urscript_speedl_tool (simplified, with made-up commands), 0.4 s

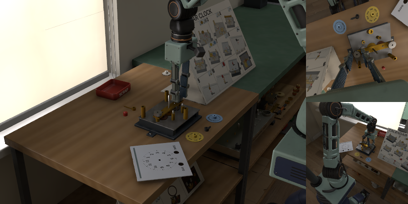R 84 593 1194, 0 100 0, -59 0 -80, 34. Base. Camera 671, 0 46 89, 100 0 0

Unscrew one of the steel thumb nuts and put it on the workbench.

speedl(in_tool([0.002, 0.001, 0.001, 0.00, 0.00, 0.61]), a=5)
rq_move(254)
set_base([0.000, 0.000, 0.000])
